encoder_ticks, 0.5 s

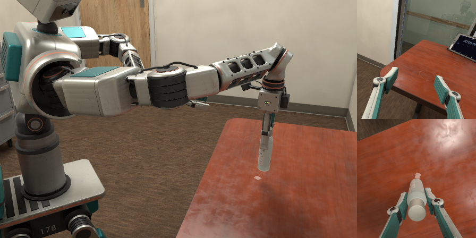R joints 123 57 -105 63 137 -115 95, 660 -581 153, 0 1 -100, 79 61 0, 37. L joints 103 -1 -106 98 28 -82 -55, 668 -188 138, 85 -45 -27, -47 -88 1, 81. Torso joints 164. Camera -41 -1330 700, 42 80 -43, 89 -46 -1
3452,2701,856,2763,3603,744,3131,37,3220,2041,839,3165,2371,1119,1418,81,164

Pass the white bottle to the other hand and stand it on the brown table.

3429,2734,881,2568,3573,718,2914,27,3220,2041,839,3165,2371,1118,1418,81,164
